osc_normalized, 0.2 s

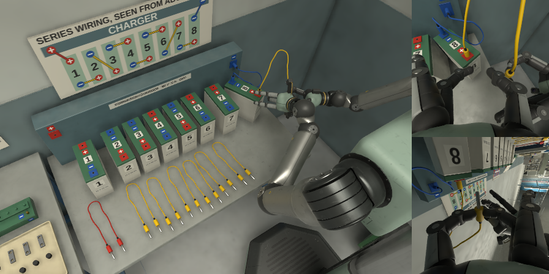R 573 -167 945, 49 87 0, -87 49 0, 9, tips 0 -16 128, 23 83 143, 0 11 130, -23 87 141. L 587 -115 972, 78 -25 -58, -37 -92 -10, 24, tips 0 21 145, 23 -98 133, 0 -21 147, -23 -93 137. Base. Camera 4 614 1918, 48 -31 -82, -51 -86 2

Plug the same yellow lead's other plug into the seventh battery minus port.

[0.000, 0.000, 0.000, 0.000, 0.000, 0.000, 1.00, 0.000, 0.000, 0.000, 0.000, 0.000, 0.000, 0.000, 0.000, 0.000, 0.000, 0.000, 0.000, -0.241, -0.088, 0.107, -0.041, 0.074, -0.059, 0.59, 0.000, 0.000, 0.000, 0.000, -0.008, -0.009, 0.000, 0.000, 0.000, 0.000, -0.023, -0.018, 0.000, 0.000, 0.000]
